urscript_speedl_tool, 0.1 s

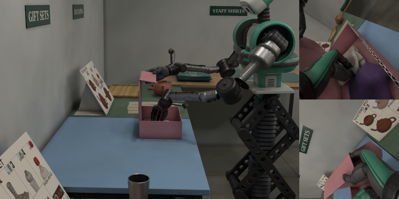R 4 366 2102, -39 1 -92, -89 27 38, 45, tips 15 17 124, 22 79 125, 4 76 125, -12 78 122, -27 80 109. L 61 615 2006, -24 96 13, -1 13 -99, 5, tips 14 -30 125, 20 -49 125, 4 -51 125, -13 -47 121, -28 -49 110. Base. Camera 644, 0 23 97, 100 -2 0

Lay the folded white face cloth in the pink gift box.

speedl(in_tool([-0.017, 0.008, 0.006, -0.06, 0.04, -0.92]), a=5) # right
rq_move(130) # right
set_thumb([0.000, 0.000, 0.000]) # right
set_index([0.000, 0.000, 0.000]) # right
set_middle([0.000, 0.000, 0.000]) # right
set_ring([0.000, 0.000, 0.000]) # right
set_little([0.000, 0.000, 0.000]) # right
speedl(in_tool([0.000, 0.000, 0.000, 0.00, 0.00, 0.00]), a=5) # left
rq_move(255) # left
set_thumb([0.000, 0.000, 0.000]) # left
set_index([0.000, 0.000, 0.000]) # left
set_middle([0.000, 0.000, 0.000]) # left
set_ring([0.000, 0.000, 0.000]) # left
set_little([0.000, 0.000, 0.000]) # left
set_base([0.000, 0.000, 0.00])
